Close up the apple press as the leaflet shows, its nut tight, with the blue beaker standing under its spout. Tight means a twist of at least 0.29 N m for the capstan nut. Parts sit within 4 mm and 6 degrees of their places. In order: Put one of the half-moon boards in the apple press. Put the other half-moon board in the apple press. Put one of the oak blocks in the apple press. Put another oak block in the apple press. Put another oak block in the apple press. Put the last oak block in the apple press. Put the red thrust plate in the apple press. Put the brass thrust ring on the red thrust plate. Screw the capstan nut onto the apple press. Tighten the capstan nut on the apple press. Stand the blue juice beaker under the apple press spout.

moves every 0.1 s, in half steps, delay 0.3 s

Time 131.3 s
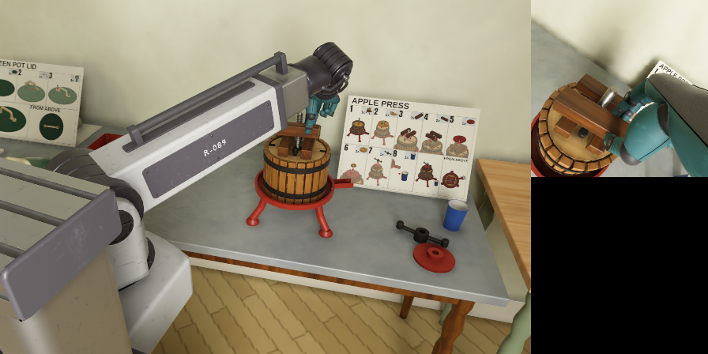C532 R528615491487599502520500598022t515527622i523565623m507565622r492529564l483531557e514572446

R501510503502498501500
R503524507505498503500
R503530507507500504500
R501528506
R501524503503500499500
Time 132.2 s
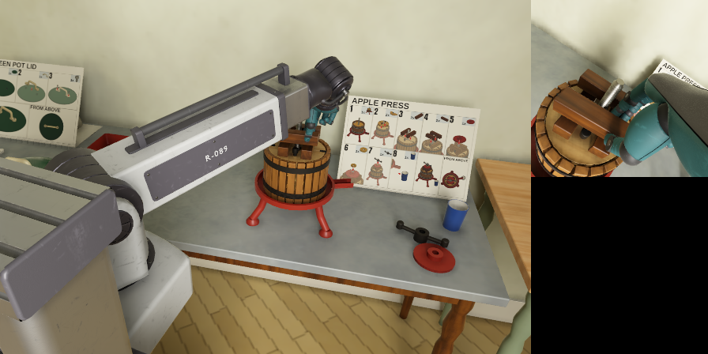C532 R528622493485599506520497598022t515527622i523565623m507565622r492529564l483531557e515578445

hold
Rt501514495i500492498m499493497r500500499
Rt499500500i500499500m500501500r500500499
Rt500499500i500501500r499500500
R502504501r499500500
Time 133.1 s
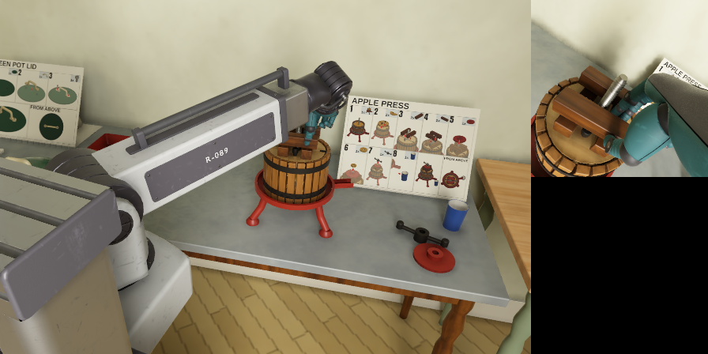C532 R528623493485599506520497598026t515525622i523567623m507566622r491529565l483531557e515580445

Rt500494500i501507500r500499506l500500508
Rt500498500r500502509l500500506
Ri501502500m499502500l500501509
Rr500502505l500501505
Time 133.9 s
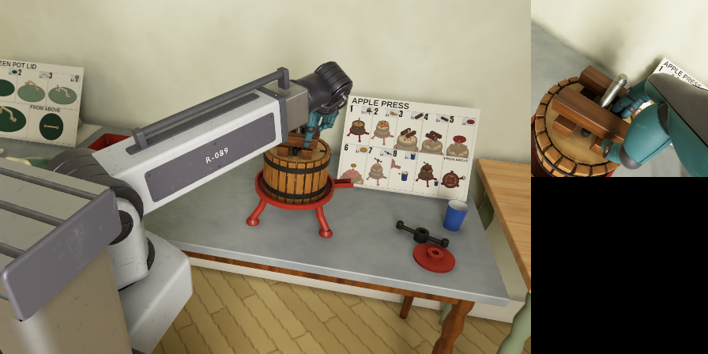C532 R528623493485599506520497598041t515519622i524576623m506576623r492531576l482531567e515580445

R550480482498516499500
R574510473498524496500
R589536469498530496500
R588548466498530496500
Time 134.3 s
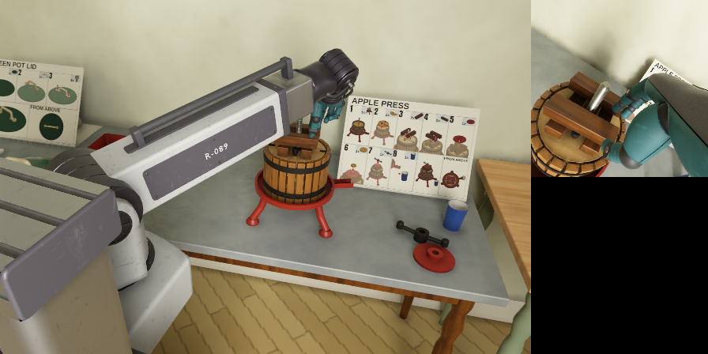C532 R533616491486599507524497597041t515520622i524576623m506576623r491531578l482532570e517574444

R586554465497530493500
R584558465497530493500
R581564466496530495500
R579566465495530497500
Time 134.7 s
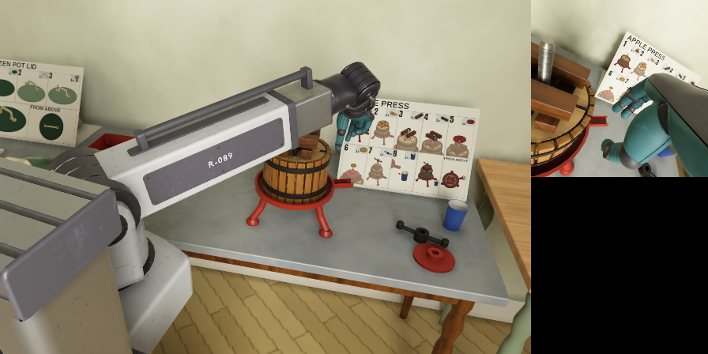C532 R552623484490599508544497590041t515520622i524576623m506576623r491531579l482532570e526578440

R579566465496530495500
R578566467496530495500
R578568467495528497500
R578568467495528497500
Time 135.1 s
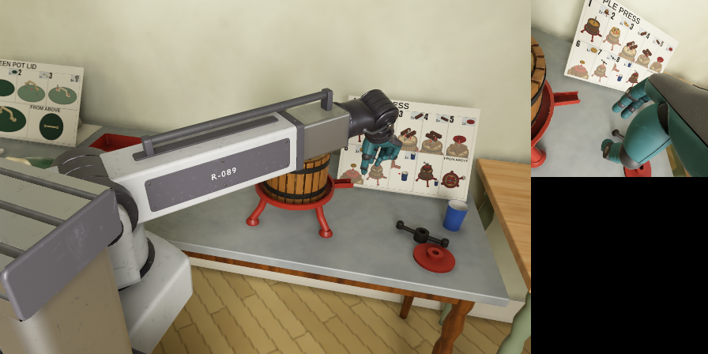C532 R570636477494600507563498578041t515520622i524576623m506576623r491531579l482532570e535588436

R577568468493530496500
R577566468493530496500
R579566469495530497500
R580568468495530497500
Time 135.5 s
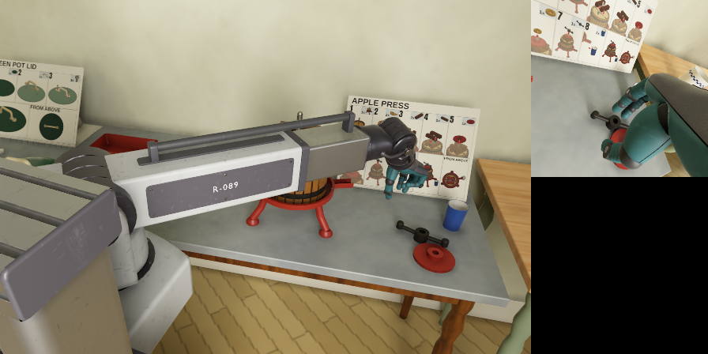C532 R587650469497600505578499562041t515520622i524576623m506576623r491531579l482532570e546599435

R577566468495528497500
R570566471495526497500
R556558479495520497500
R536546488497514498500
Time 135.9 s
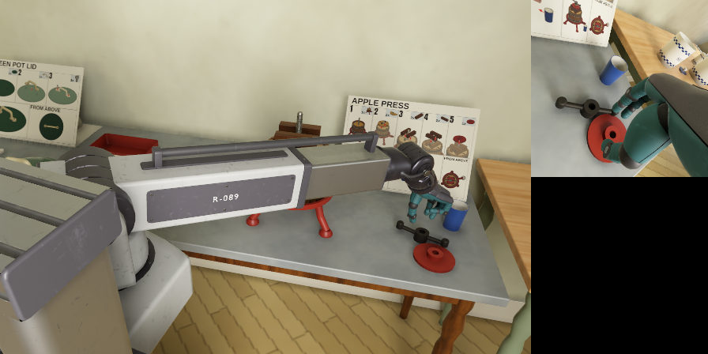C532 R605665462499600502590500543041t515520622i524576623m506576623r491531579l482532570e558610435

R517532492
hold
hold
hold
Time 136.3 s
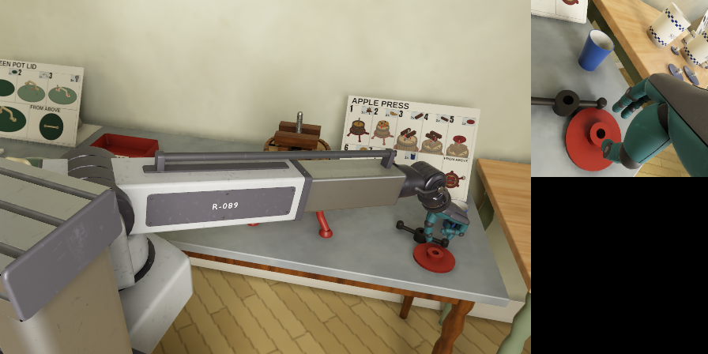C532 R616675458500600500595500531041t515520622i524576623m506576623r491531579l482532570e568621435

hold
R501520503t500498500i500502500m500502500
R502538501t500495500i500505500m500505500
R500546500t500494500i500505500m500505500
R500546500i500504500m500504500
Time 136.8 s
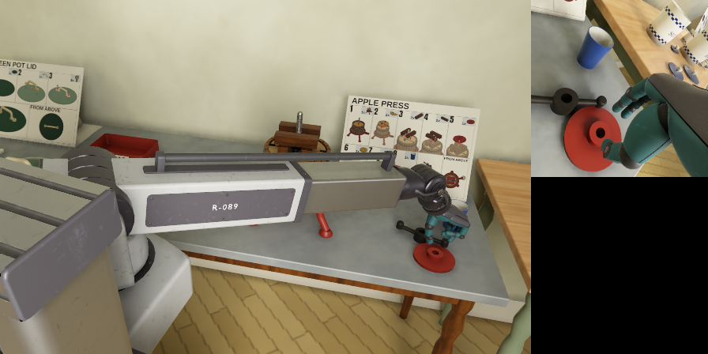C532 R616676458500600500595500531041t515520622i524576623m506576623r491531579l482532570e568623435

R500540500
R500530500
R500516500
hold
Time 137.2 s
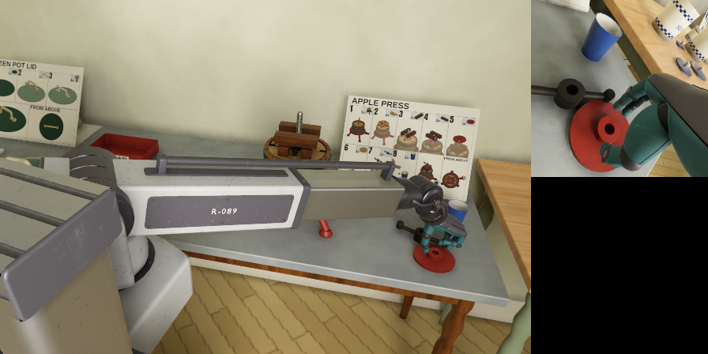C532 R616685458500600500595500531051t515514622i524581623m506581623r491531579l482532570e568629435

hold
R499502502
hold
hold
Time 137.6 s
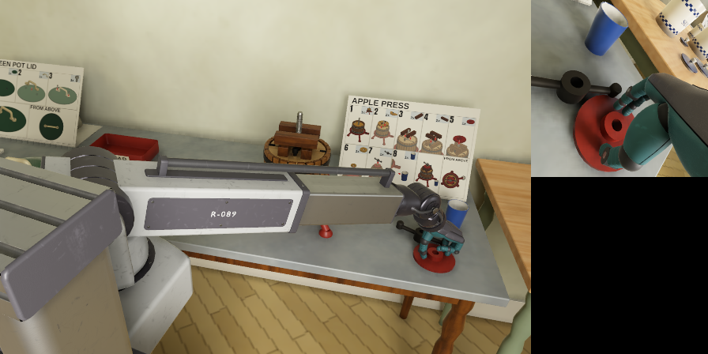C532 R616689458500600500595500531053t515514622i524581623m506582623r491531579l482532570e568633435

Rt500503500i500499500m500497500
Rt500504500i500497500m500495500
Rt500504500
Ri500497500m500495500
Ri500496500m500496500
Rt500501500i500495500m500496500
Rt500502500i500494500m500496500
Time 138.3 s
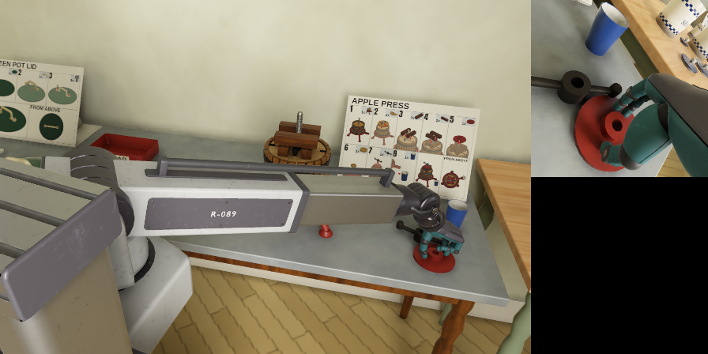C532 R616689458500600500595500531046t515517622i524579623m506577623r491531579l482532570e568633435

Rt500503500i500493500m500501500
Rt500504500i500493500m500501500
Rt500504500i500498500
Rt500504500
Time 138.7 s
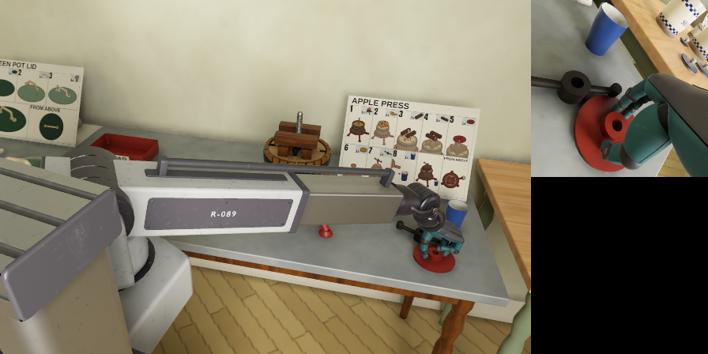C532 R616689458500600500595500531040t515518622i524574623m506574623r491531579l482532570e568633435

Rt499504500
Rt499500500i499495499
Rt500509498i499490499m500495499r501500498l501500499
Rt502519494i498485497m500490497r501499496l501499496
Rt503528490i498481496m500486496l502499496
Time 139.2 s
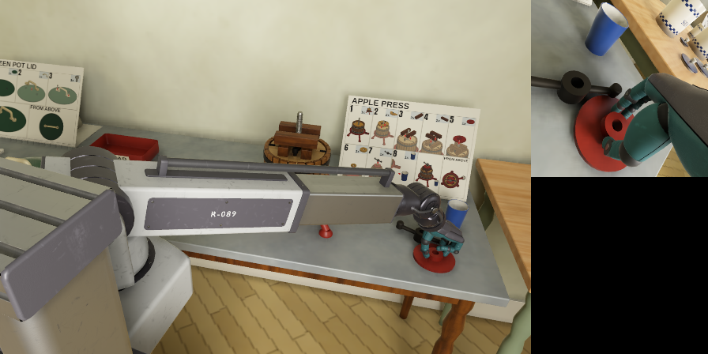C532 R616689458500600500595500531033t515524622i524571623m506573623r491531578l482532569e568633435

R500492500r500499496l502499496
R500476500t503525491i497483496m500489497r500499496l501500496
R496458502t503527490i497483496m499489496r500499496l501499496
R491446506t504529489i497482496m499488496r500499496l501499496
R478436512r500499496l501500496
R462426519r500499496l500500497
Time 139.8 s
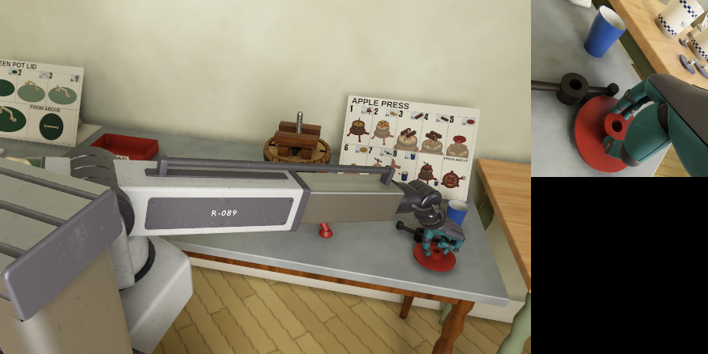C532 R616686458500600500595500531031t515524622i525570623m506572622r492530573l483531564e568631435

R448422526i497481495r500499496l500500498
R439420532501502503500r500499496l500500498
R433420535
R430422536r500500497
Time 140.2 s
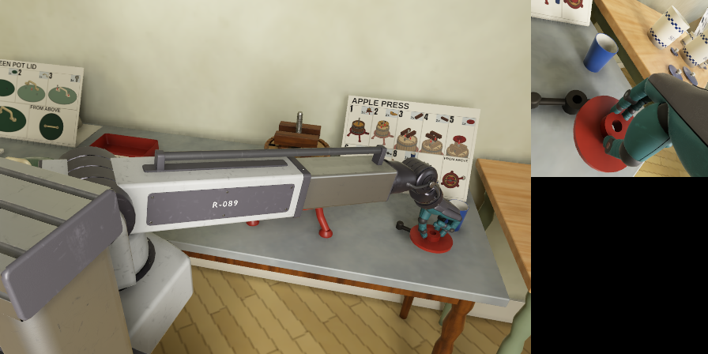C532 R610671461501600500595500531031t515525622i525570623m505572622r492529569l484531559e563619437

R430422536
R430422536
R430422536501500503500
R430422536t504529488r500501498
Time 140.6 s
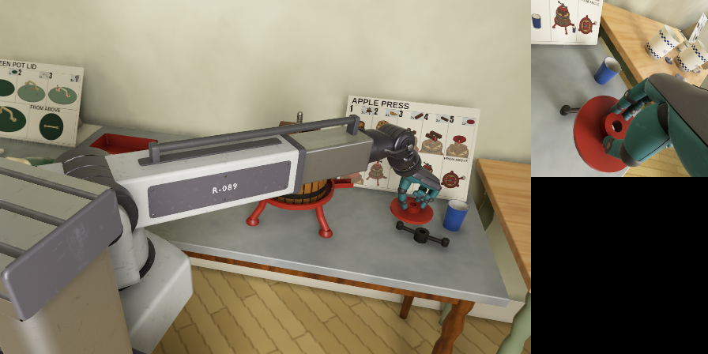C532 R595654468500600500595500530031t515524622i525569623m505571622r492528566l484531557e550604442

R431422537501498503500
R431422537
R433422535502500501500
R433420535
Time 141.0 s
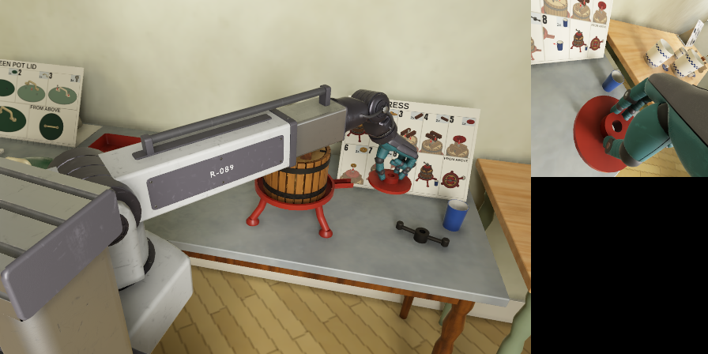C532 R579637475499600500595501530031t515524622i525569623m505571622r492528565l484531557e535590448

R433420535501500503500
R431424537
R428428539
R422432541
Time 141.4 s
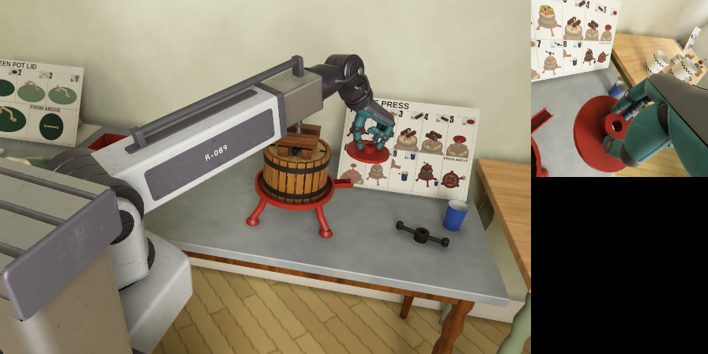C532 R562617483498600501595501530031t515525622i525570623m505571622r492529565l483531557e519572454

R418440540
R413452544500498500500
R410466545498498499500
R411478543499500497500
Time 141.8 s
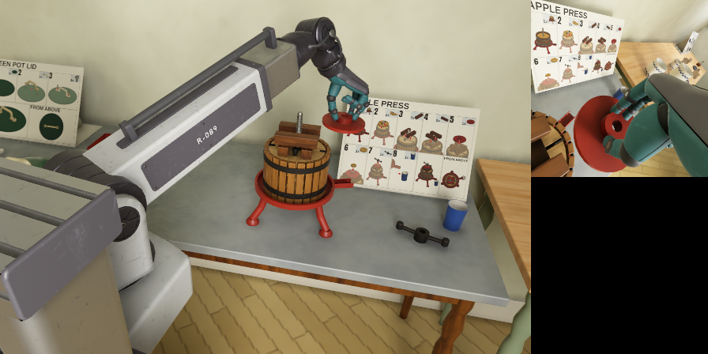C532 R547604490498600501595501530031t515525622i525570623m505571622r492529565l483531557e509563459

R427494537499500497500
R452508524
R475512513
R491506506
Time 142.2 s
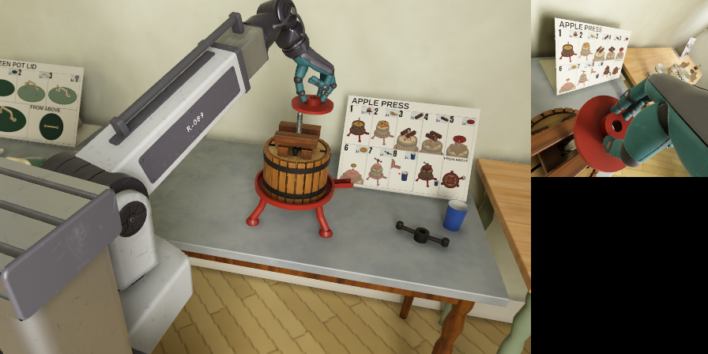C532 R527597499501600501595499530031t515525622i525570623m505571622r492529565l483531557e491557466

hold
hold
hold
R500512500498500499500
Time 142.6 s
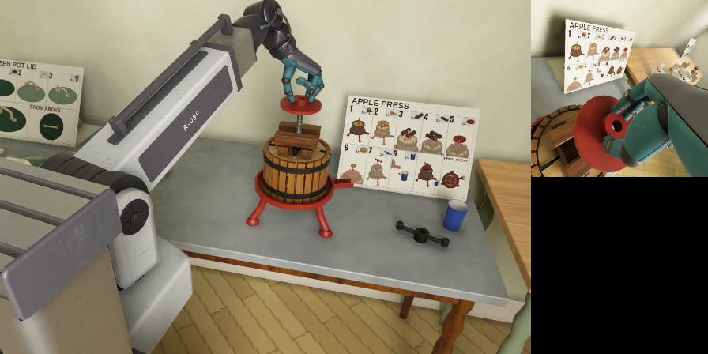C532 R522599502501600500595499530031t515525622i525570623m505571622r492529565l483531557e485558468

R499522502496500500500
R501522503496498500500
R502518501
R500520500
R500524500
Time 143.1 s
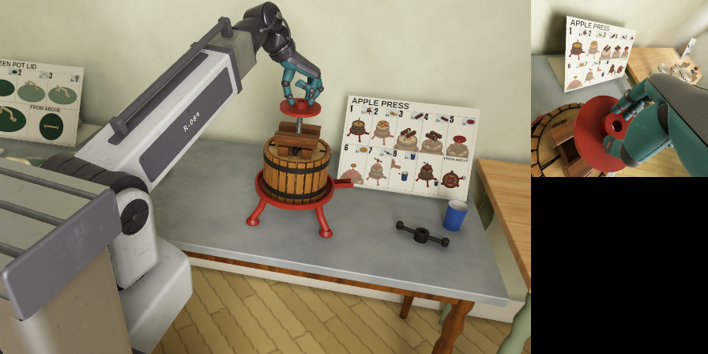C532 R522602502501600499595500530031t515525622i525570623m505571622r492529565l483531557e485561469

R500526500
R500528500
R500530500
R500530500t505529489i496480495m501488496r499500498
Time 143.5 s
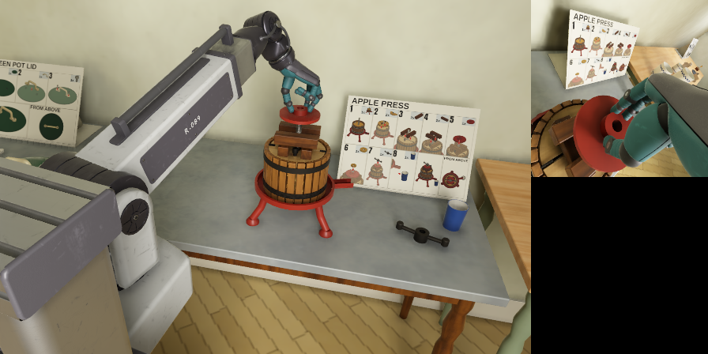C532 R522607502501600498595500531031t515525622i525570623m505571622r492529565l483531557e485565469

R500526500
R500520500
R502510501
hold
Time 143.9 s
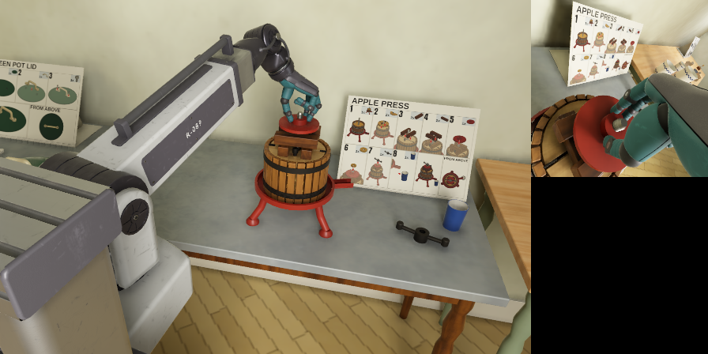C532 R522614502501600498595500531031t515525622i524570623m505571622r492529565l483531557e485570469

hold
R500504500t502522492i498485496m500492497
Rt501508498i499495499m500497499r500500499
Rt500499500i500501500m500501500r501500500l501500500
Rr499500500l500500499
Rt500499500i500501500m500501500r499500500l499500500
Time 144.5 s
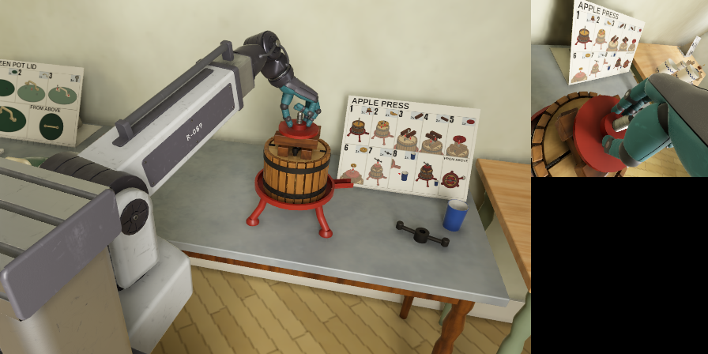C532 R522617502501600498595499531032t516524622i524570623m506571622r492529565l483531557e485573469

Rm500501500l500500501
Rt500497500i500502500m500503500l500500501
Rt500493500i499507500m500507500r500500503l500500502
Rt499491499i499510499m501510500r500501505l500501505
Rt499493500i500508500r500501505l500501510
Rt499497500i501503500m500504500l500500506
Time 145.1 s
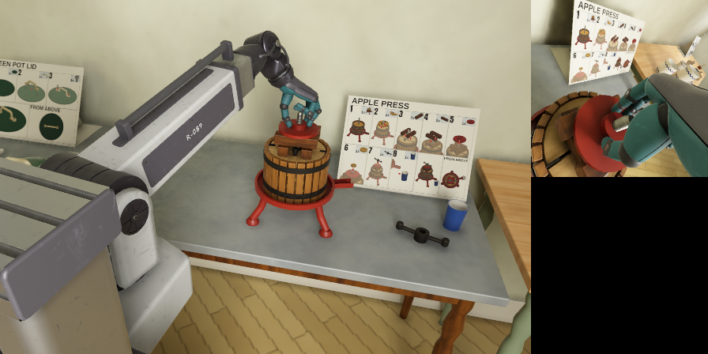C532 R522617502501600498595500531037t516521622i524573623m506574622r491529565l483531557e485573469

Rm500500501r500501503l500500504
R500500500m500498500r500501503l500500505
R502484501m500498500r500501503
R502468501r500501503
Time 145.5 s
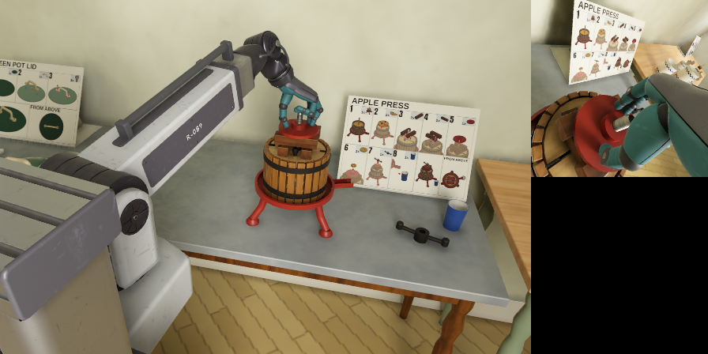C532 R522617502501600498595500531055t515513622i523582623m506584622r492530572l482531564e485573469

R500456500r500501503l500501502
R493454503l500501502
R468466517503500499500
R439484532l500501502
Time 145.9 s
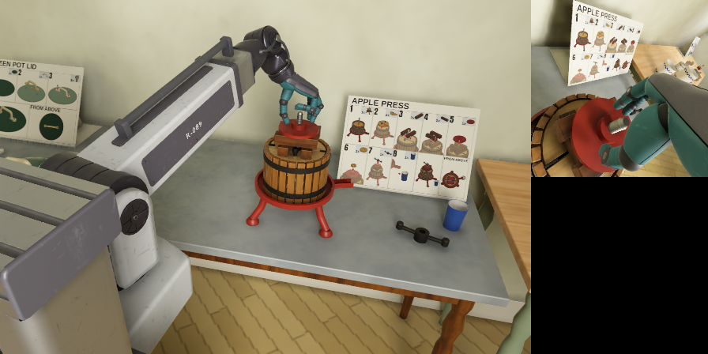C532 R522613502501600498595500531053t515513622i524582623m506582623r492531576l482531568e485569469

R419506538504498500500
R409526539506498502500
R404538539
R406540535505500503500
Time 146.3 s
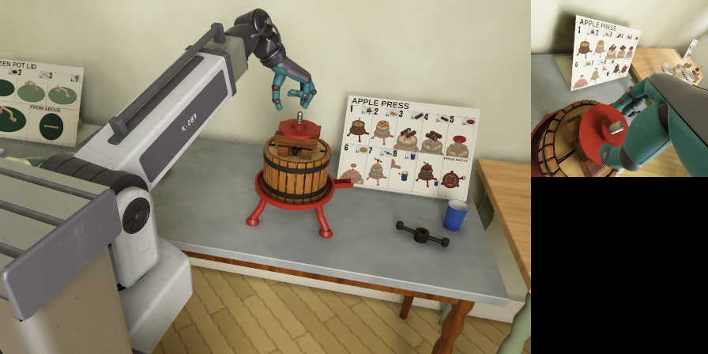C532 R515605505501600499595499531053t515513622i524582623m506582623r492532578l482532570e479563471

R407544531508498503500
R406544528506498502500
R406546525505500503500
R405546523507500504500
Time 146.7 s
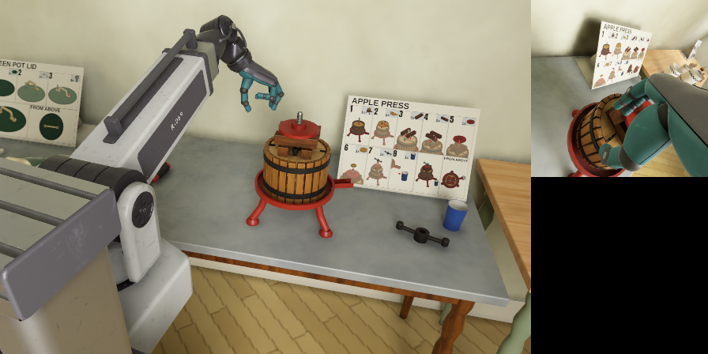C532 R494612513501600503595498532053t515513622i524582623m506582623r492532578l481532571e462569476

R404548520
R406548518504500505500
R407548516507500504500
R405548515507500504500
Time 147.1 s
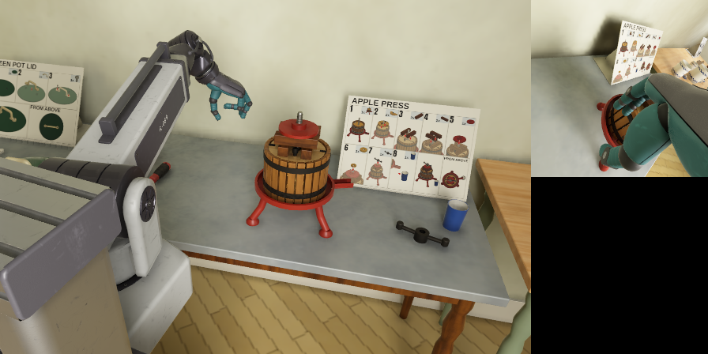C532 R472621519500600508595497532053t515513622i524582623m506582623r492532578l481532571e445577477

R405548515505500503500
R406548518505500503500
R406548518506500506500
R406548518506500506500
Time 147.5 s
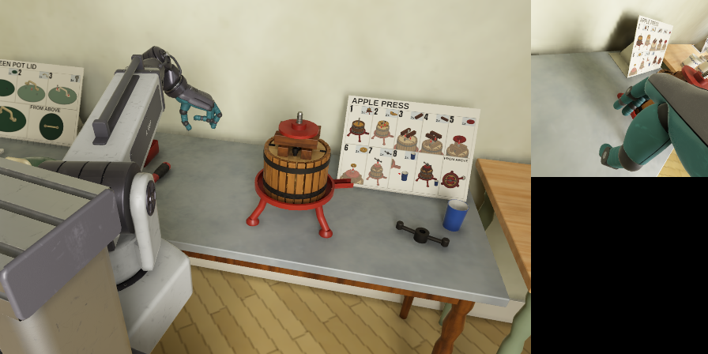C532 R451632522498599513595498532053t515513622i524582623m506582623r492532578l481532571e429586479

R406548518505500503500
R406548518505500503500
R407550519507500504500
R409550520507500504500
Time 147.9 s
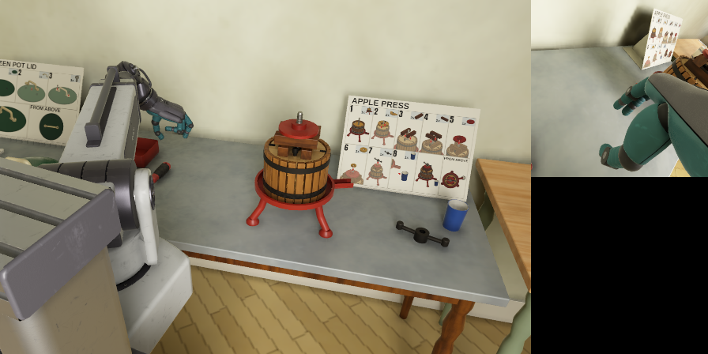C532 R429642526496598517595498531053t515513622i524582623m506582623r492532578l481532571e412594481

R408552518505500503500
R408554518505498503500
R410554519505498503500
R413556518504500505500
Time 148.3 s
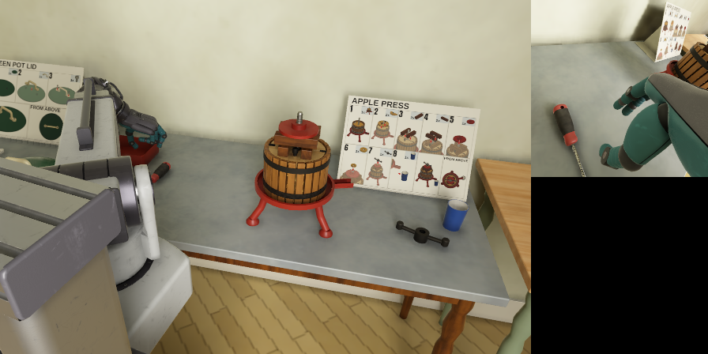C532 R408652530495597522595498531053t515513622i524582623m506582623r492532578l481532571e395604484

R413560518504500505500
R414562516505500503500
R419564515505500503500
R429560514505500503500
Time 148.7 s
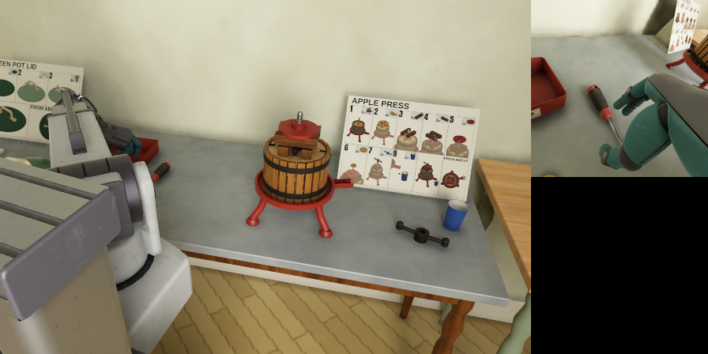C532 R387664533493596525595499531053t515513622i524582623m506582623r492532578l481532571e378614487

R450550511
R471538505
R489520502
hold
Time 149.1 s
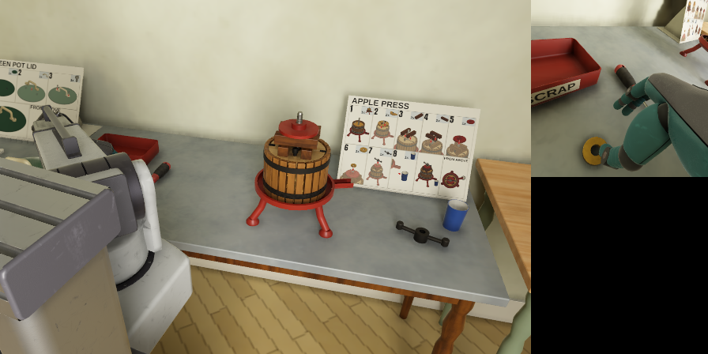C532 R369678537492595529595499531053t515513622i524582623m506582623r492532578l481532571e362626490

hold
hold
hold
hold
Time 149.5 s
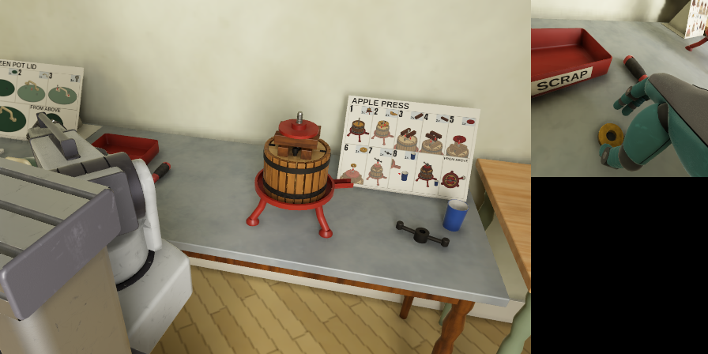C532 R365683537491595530595499531053t515513622i524582623m506582623r492532578l481532571e359631491

hold
hold
R503500499
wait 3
Ri499501500m500499500
Rt500495501i498507499m499490498
Rt500486501i495514498m499473488
Rt500480500i495518496m500461473
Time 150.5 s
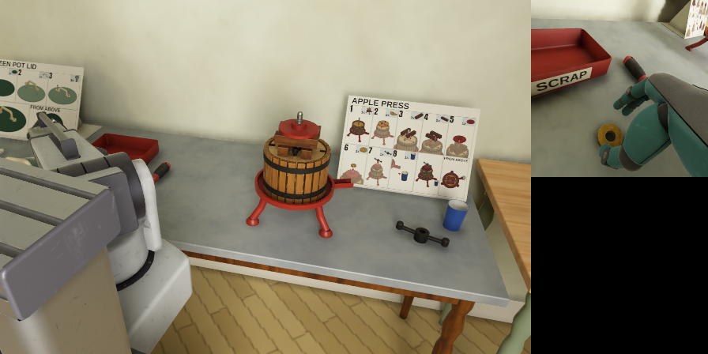C532 R365683537491595529595500531053t515513622i524582623m506582623r492532578l481532571e359630491

Rt500482499i494515496m500469471
Rm501483481
Rm501494492
Rm501496493
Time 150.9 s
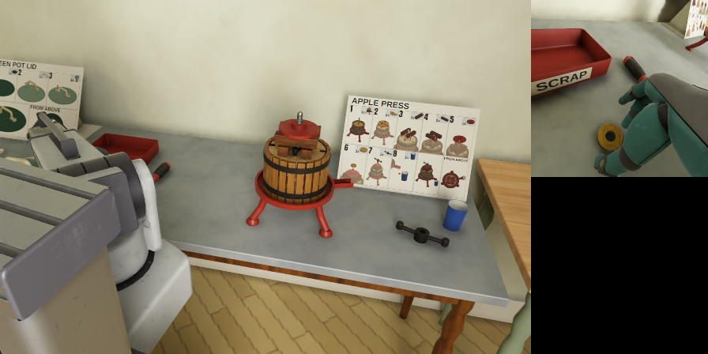C532 R365683537491595529595500531060t515497623i519598621m505548605r492532578l481532571e359630491

hold
R502506501t500504500i499497501
R502510501t500508500i499494502
R502514501t500510500i500491502
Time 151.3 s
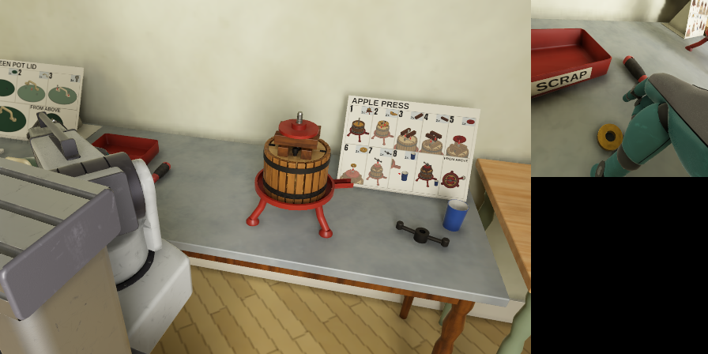C532 R365683537491595529595500531065t515491622i516603619m506537589r492532578l481532571e359630491

R501514498t500510500i500490503
R501514498t500510495i500491498
R502514501t500512488i500491493
R502514501t500510487i500491488
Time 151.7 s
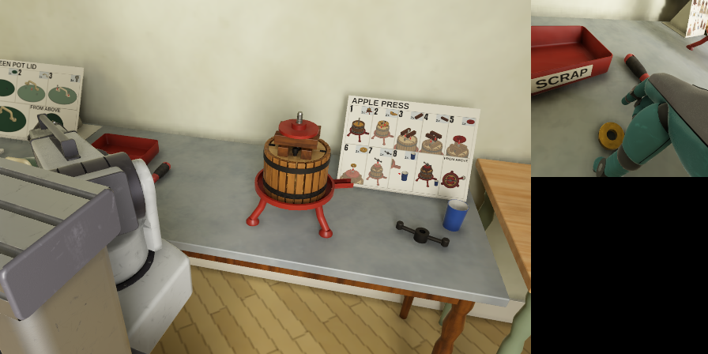C532 R365685537491595529595500531052t515499622i515596621m507536587r492532578l481532571e359632491

R503514499i500496493
R501514498t500503495i500496493
R500514500t500503499i500497500l501500500
R502514501t501508498i501491498m500499497r500499497l501500498
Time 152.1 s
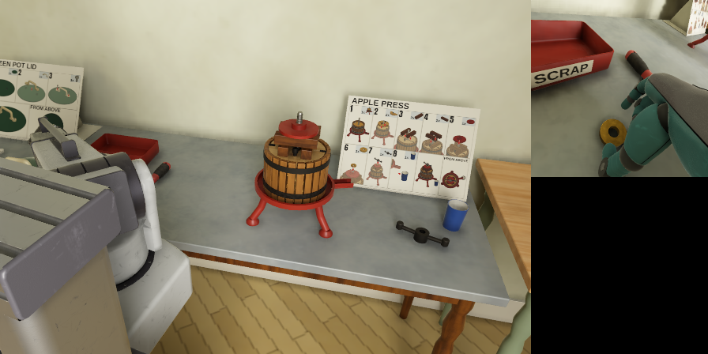C532 R365687537491595529595500531032t515513610i515584613m507536587r492532578l481532571e359634491

R502514501t501501500i501499497m499500500r499500500l501500500
R503514499t501503499i501497499m500500499r500499499l501500500
R503514499t500497500i500503497m500501502r500500501l500500501
R502514501
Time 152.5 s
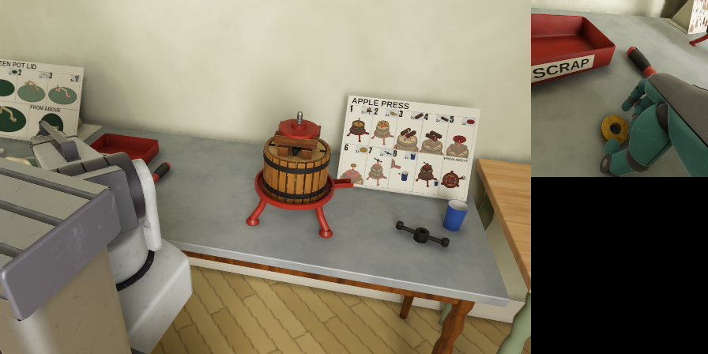C532 R365690537491595529595500531023t516518607i516577610m506536585r492531577l482532569e359636491

R500514500
R500514500
R503514499t500499500
R503512499
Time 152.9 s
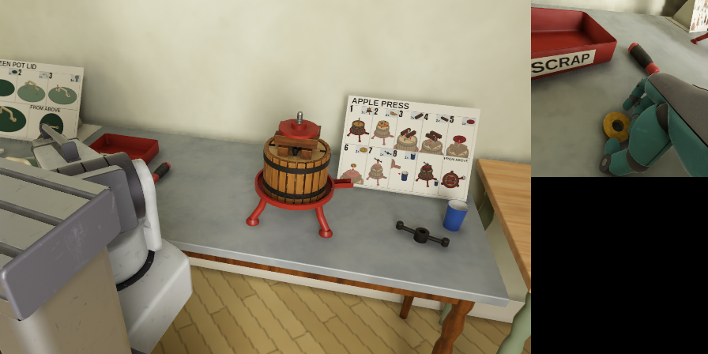C532 R365693537491595529595500531026t516517607i516579607m506537587r491531578l482532570e359639491

hold
hold
Rt500504499i501497499
Rt500505498i501495499
hold
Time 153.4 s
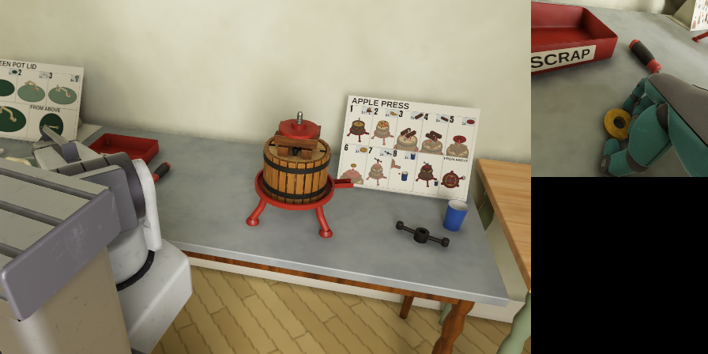C532 R365695537491595529595500531027t517516607i516580606m506537587r491531578l482532570e359641491

Rt500504498i500496499
Rt500504499i500495500
Rt500501500i500495500
Rt500506499i501494498m500499498r500500498l501500499
Rt501513496i502487494m500498496r500499496l501500497
